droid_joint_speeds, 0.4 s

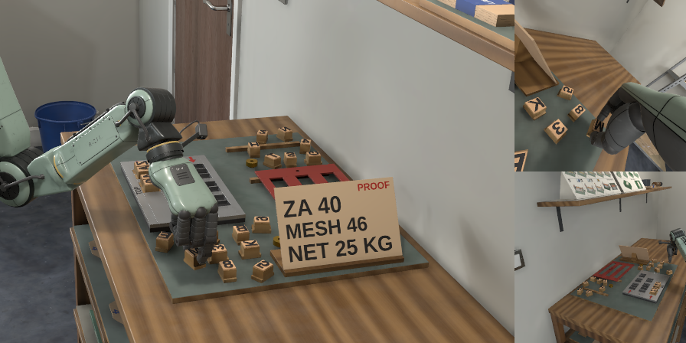R joints 51 16 115 -21 -97 26, 375 -466 70, 1 -4 -100, 6 -100 4, 11, tips 20 35 148, 21 78 149, 8 53 78, -14 50 70. Torso joints 628. Base. Camera -223 -1646 819, 47 78 -41, 87 -50 5

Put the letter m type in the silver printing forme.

[-0.30, -0.25, 0.48, 0.22, -0.14, -0.34, 1.00, -0.003, -0.006, 0.003, -0.002, 0.006, 0.004, 0.000, 0.001, -0.004, 0.000, 0.004, -0.003, 0.000, 0.000, 0.000, 0.000]
